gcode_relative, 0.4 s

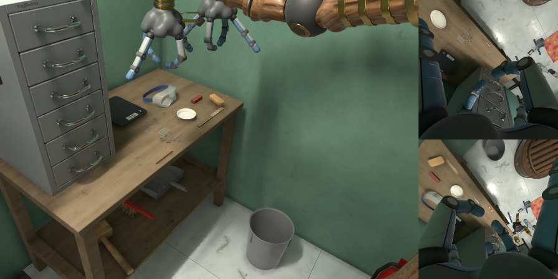R 820 -199 424, -9 -1 -100, -17 99 0, 29, tips 0 -25 163, 146 0 158, 0 24 163, -146 0 158. L 878 25 413, 3 0 -100, -100 -1 -3, 21, tips 0 23 162, 142 0 161, 0 -18 161, -142 0 161. Camera 240 758 860, 41 -68 -60, -82 -56 8

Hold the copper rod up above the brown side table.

T1 G91 G1 X-0.2 Y0.2 Z-18.2 A0.0 B0.0 C0.0 S29.2
T2 G91 G1 X-0.2 Y0.8 Z-18.6 A0.0 B0.0 C0.0 S13.8
T2 M100 (thumb) 0.0 -1.6 1.6
T2 M100 (index) 0.7 0.0 -0.5
T2 M100 (middle) 0.0 -1.0 1.3
T2 M100 (ring) -0.3 0.0 0.1
